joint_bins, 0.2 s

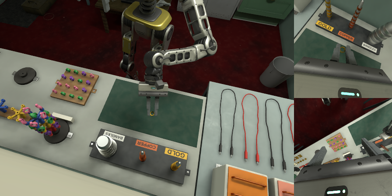R joints 128 4 -96 73 -53 98 -111, 402 35 401, 0 0 -100, 0 100 0, 110. L joints 29 44 -27 105 16 -84 -124, 545 366 127, 61 35 -71, 49 -87 0, 17. Torso joints 466. Base. Camera 799 484 759, -42 -24 -88, -51 86 1

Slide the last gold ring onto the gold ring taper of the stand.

128 128 128 128 128 128 128 255 145 127 135 99 136 136 110 0 128 128 128 128
